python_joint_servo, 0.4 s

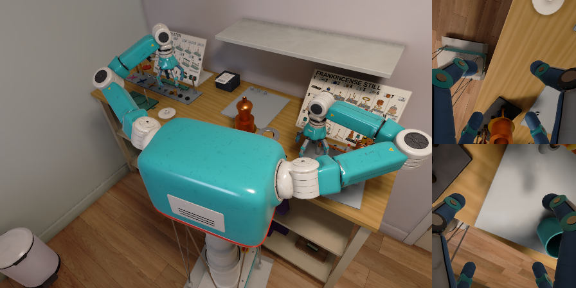R joints 72 76 -57 131 -81 93 5, 345 -268 1018, 1 0 -100, -40 -92 0, 111, tips 0 -62 124, 62 0 123, 0 62 124, -62 0 124. L joints 80 83 -44 104 -70 115 100, 393 382 1177, 0 0 -100, 57 82 0, 80, tips 0 47 123, 47 0 123, 0 -46 123, -47 0 123. Torso joints 452. Base. Camera -469 -287 1798, 63 35 -70, 41 -91 -8
right.servo_j([1.257, 1.318, -0.992, 2.284, -1.420, 1.615, 0.093])
right.gripper.move(0.111)
right.move_thumb(0.000, -0.062, 0.124)
right.move_index(0.062, 0.000, 0.123)
right.move_middle(0.000, 0.062, 0.124)
right.move_ring(-0.062, 0.000, 0.124)
left.servo_j([1.402, 1.457, -0.763, 1.807, -1.228, 2.008, 1.746])
left.gripper.move(0.080)
left.move_thumb(0.000, 0.047, 0.123)
left.move_index(0.047, 0.000, 0.123)
left.move_middle(0.000, -0.046, 0.123)
left.move_ring(-0.047, 0.000, 0.123)
torso.move(0.452)
base.move(0.000, 0.000, 0.000)

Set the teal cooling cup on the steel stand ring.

right.servo_j([1.030, 1.610, -0.979, 2.307, -1.475, 1.447, -0.199])
right.move_middle(0.000, 0.062, 0.123)
right.move_ring(-0.062, 0.000, 0.123)
left.move_middle(0.000, -0.047, 0.123)
left.move_ring(-0.046, 0.000, 0.123)
